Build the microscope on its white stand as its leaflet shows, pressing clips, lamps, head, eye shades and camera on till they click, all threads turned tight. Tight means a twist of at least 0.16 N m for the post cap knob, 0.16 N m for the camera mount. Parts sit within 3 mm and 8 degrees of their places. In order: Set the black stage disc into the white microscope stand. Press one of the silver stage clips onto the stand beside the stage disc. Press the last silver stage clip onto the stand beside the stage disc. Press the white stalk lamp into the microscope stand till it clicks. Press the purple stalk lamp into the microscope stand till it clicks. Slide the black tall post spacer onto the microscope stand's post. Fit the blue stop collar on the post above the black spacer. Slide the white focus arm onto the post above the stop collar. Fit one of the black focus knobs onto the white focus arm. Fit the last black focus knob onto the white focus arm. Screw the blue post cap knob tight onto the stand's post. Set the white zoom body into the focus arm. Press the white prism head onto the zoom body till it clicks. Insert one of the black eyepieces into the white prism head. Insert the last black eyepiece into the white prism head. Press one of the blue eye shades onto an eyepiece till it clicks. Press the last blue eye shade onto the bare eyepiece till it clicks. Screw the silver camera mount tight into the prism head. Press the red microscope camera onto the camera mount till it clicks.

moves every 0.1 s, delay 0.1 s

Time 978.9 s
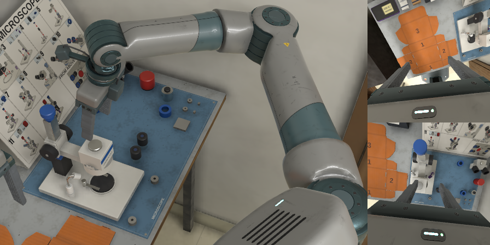C550 R451741455479597508538501593072e548689466 L416723373500600500554500584128e396676293

R494502569503500506500
R494507569504500507500
R493511569504500507500
R493515568504500507500e503510500
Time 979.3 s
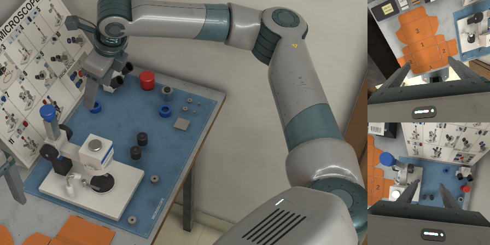C550 R448743478472595510537501593072e552692467 L416723373500600500554500584128e396676293

R493517568504500507500e496508500
R493521567504500507500
R493522566504500507500
R493525564504500507500
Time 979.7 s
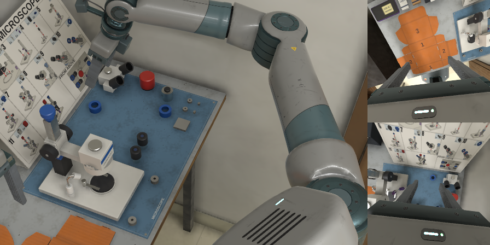C550 R446750501465593513537501593072e551695466 L416723373500600500554500584128e396676293

R493528563504500507500
R493532561504500507500
R494535559504500506500
R494538551504500506500
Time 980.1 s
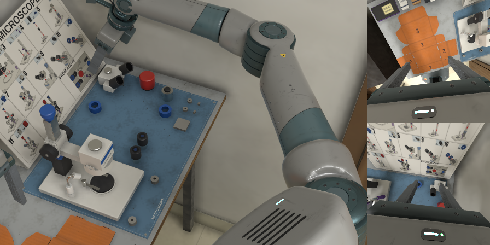C550 R443760522458590515536501593072e544701465 L416723373500600500554500584128e396676293

R495538543504500505500
R497533529503501504500
R499525516
R499514506
